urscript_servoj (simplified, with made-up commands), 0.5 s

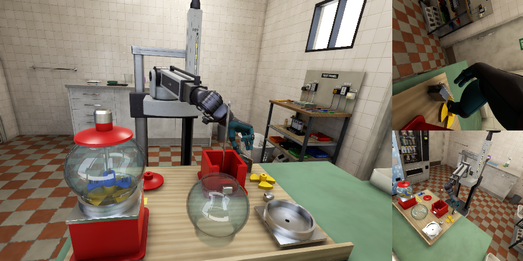R joints -17 84 55 47 -69 -118, 580 303 100, 41 24 -88, -42 91 6, 44, tips 15 18 122, 24 77 123, 6 77 123, -9 31 78, -18 32 70. Torso joints 654. Base. Camera 1234 -17 401, -93 17 -32, 16 98 6
servoj([-0.3013, 1.4635, 0.055, 0.8258, -1.2033, -2.0615])
rq_move(136)
set_thumb([0.015, 0.018, 0.122])
set_index([0.024, 0.077, 0.123])
set_middle([0.006, 0.077, 0.123])
set_ring([-0.009, 0.031, 0.078])
set_little([-0.018, 0.032, 0.070])
set_torso([0.654])
set_base([0.000, 0.000, 0.0000])

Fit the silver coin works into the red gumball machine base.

servoj([-0.3017, 1.3971, 0.062, 0.8444, -1.1743, -2.1199])
rq_move(135)
set_middle([0.007, 0.077, 0.123])
set_base([0.000, 0.000, -0.0001])
